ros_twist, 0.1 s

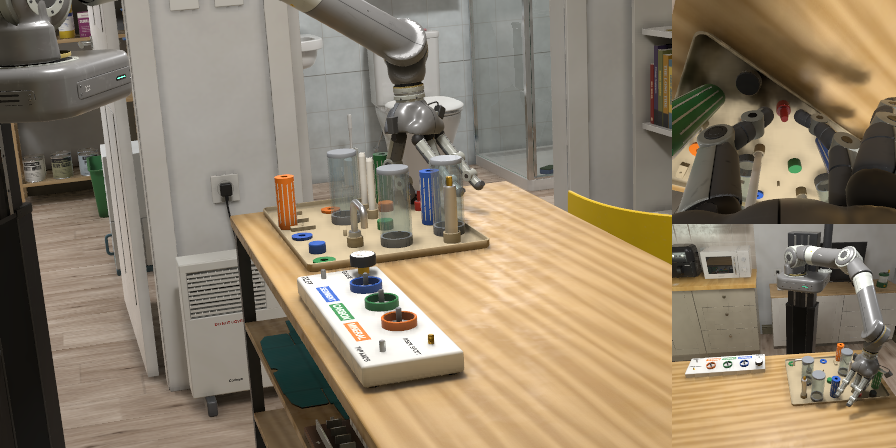R 584 480 45, 5 -3 -100, 86 -50 6, 27, tips 0 -26 176, 30 122 159, 0 24 178, -30 122 159. Base. Camera 951 -1618 534, -24 94 -25, 97 23 -7

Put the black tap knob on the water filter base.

twist: {linear: {x: 0.000, y: 0.000, z: 0.000}, angular: {x: 0.00, y: 0.00, z: 0.00}}
gripper: {position: 0.020}
thumb: {thumb_x: 0.000, thumb_y: 0.027, thumb_z: -0.001}
index: {index_x: 0.000, index_y: -0.003, index_z: 0.012}
middle: {middle_x: 0.000, middle_y: -0.027, middle_z: 0.000}
ring: {ring_x: 0.000, ring_y: 0.000, ring_z: 0.000}
cmd_vel: {linear: {x: 0.000, y: 0.000}, angular: {z: 0.00}}
